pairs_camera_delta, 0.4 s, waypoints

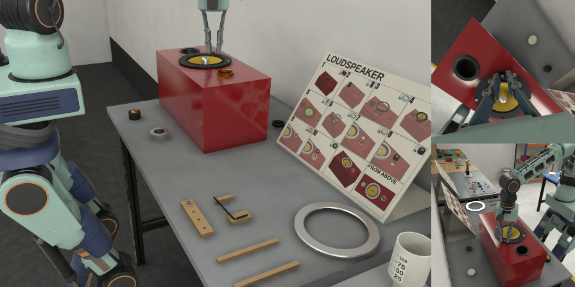R -5 -321 1291, 0 88 47, 100 4 -8, 18. Base. Camera 549, 0 -88 -47

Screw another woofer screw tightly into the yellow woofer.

position x=+0 y=+0 z=+1 rotation rx=-0.5 ry=-16.0 rz=-8.4 grip=-2 | base forward=+0 left=+0 turn_left=+0.0
